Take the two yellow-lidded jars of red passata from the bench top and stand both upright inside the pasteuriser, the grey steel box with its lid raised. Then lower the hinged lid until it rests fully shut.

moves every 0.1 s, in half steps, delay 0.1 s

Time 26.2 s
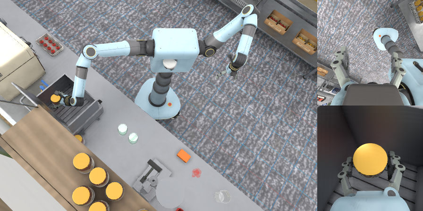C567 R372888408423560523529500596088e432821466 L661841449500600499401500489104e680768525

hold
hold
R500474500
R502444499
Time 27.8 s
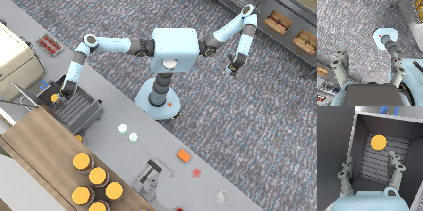C567 R388856397454589500539520590088e432810474 L661841449500600499401500489104e680768525

R554470455471496472500
R554470455471496472500
R555472454471496472500
R554472452471496472500
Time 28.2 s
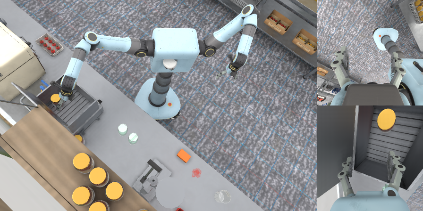C567 R399850388473594480542530586088e434805475 L661841449500600499401500489104e680768525

R553474451471496472500
R549474449470498473500
R546476449470498473500
R544476447470500473500
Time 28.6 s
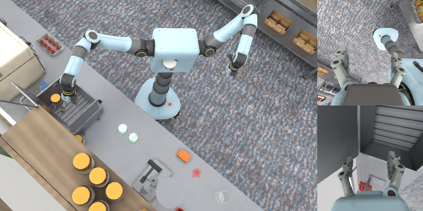C567 R411844376493591459548539579088e435803476 L661841449500600499401500489104e680768525

R542478447471500472500
R539478447470500473500
R534480448470500473500
R533480449468502474500
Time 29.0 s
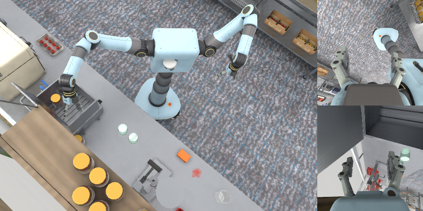C567 R418840367507582444555544571088e435802475 L661841448500600499401500489104e680768525

R529480450468502474500
R527480451468502474508
R524482454468504474500
R521484456468506474500
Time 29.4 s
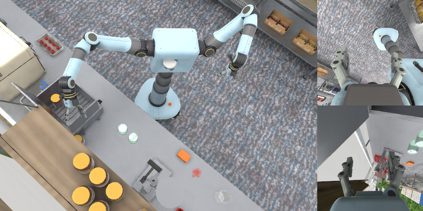C567 R424835357520566428564547561092e434804475 L661841449500600499401500489104e680768525

R518482459468506474500
R518484462469506476500
R516484466469508476500
R514486470469508476500
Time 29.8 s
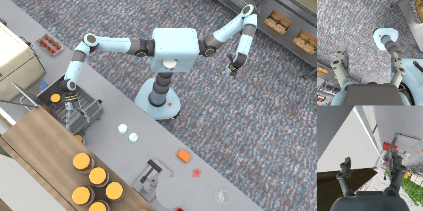C567 R428831349526546415575547548096e432809475 L661841449500600499401500489104e680768525

R510488478473508481500
R506492485481506487500
R504496492
R503498497496500498500
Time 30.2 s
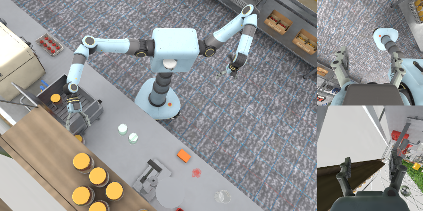C567 R430829345526528408582544537096e430816476 L661841449500600499401500489104e680768525

hold
hold
hold
R502496496494504492500
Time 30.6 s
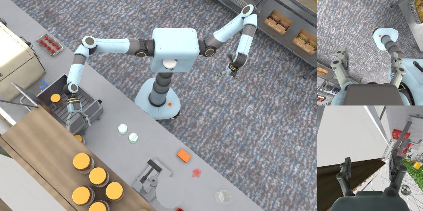C567 R430829345526527407582544536096e430816475 L661841449500600499401500489104e680768525

R502492490487508487500
R504490486479512481500
R503488485475516479500
R501490489474518478500
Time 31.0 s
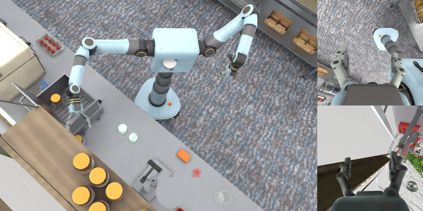C567 R430828342523515404588539527096e429820476 L661841449500600499401500489104e680768525

R498492491476520478500e494574502
R496494493479520478500e496562501
R498492494482518481500
R496494495484518484500e498526501
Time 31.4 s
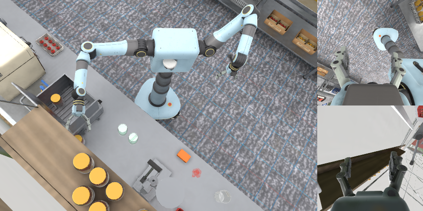C567 R430826340510497401596527509096e427833477 L661841449500600499401500489104e680768525

R492498499485524482500e500538497 Le499498498
R486502502485528479500e505570493
R486502502488530479500
R486510499492532478500
